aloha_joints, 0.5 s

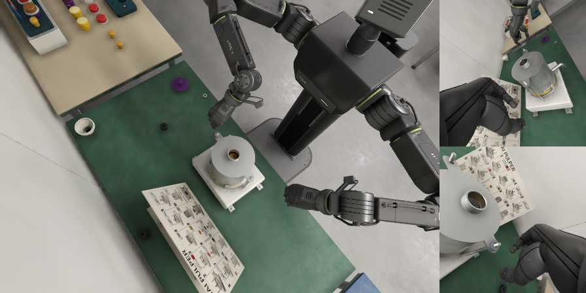R joints 121 38 -119 126 63 -68 74, 481 -114 1042, 6 -23 -97, 96 28 -1, 17, tips 13 19 104, 12 61 105, 5 36 62, -8 34 55, -18 33 50. L joints 113 73 -100 114 113 -63 -21, 459 239 1103, 0 -1 -100, -50 87 0, 12, tips 13 -22 105, 13 -57 105, 5 -37 62, -9 -34 55, -18 -32 50. Torso joints 735. Base. Camera 759 178 1844, -27 -25 -93, -80 59 7
[1.966, 1.269, -1.750, 1.982, 1.981, -1.094, -0.372, 0.14, 0.013, -0.022, 0.105, 0.013, -0.057, 0.105, 0.005, -0.037, 0.062, -0.009, -0.034, 0.055, -0.018, -0.032, 0.050, 2.108, 0.667, -2.080, 2.203, 1.101, -1.185, 1.288, 0.21, 0.013, 0.019, 0.104, 0.012, 0.061, 0.105, 0.005, 0.036, 0.062, -0.008, 0.034, 0.055, -0.018, 0.033, 0.050, 0.735, 0.000, 0.000, 0.000]

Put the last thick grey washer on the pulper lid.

[1.970, 1.267, -1.747, 1.978, 1.984, -1.100, -0.372, 0.14, 0.013, -0.022, 0.105, 0.013, -0.056, 0.105, 0.005, -0.036, 0.062, -0.009, -0.034, 0.055, -0.018, -0.032, 0.049, 2.091, 1.299, -2.184, 2.319, 1.290, -0.893, 0.480, 0.21, 0.013, 0.019, 0.104, 0.012, 0.061, 0.105, 0.005, 0.037, 0.062, -0.008, 0.034, 0.055, -0.018, 0.033, 0.050, 0.733, 0.000, 0.000, 0.000]
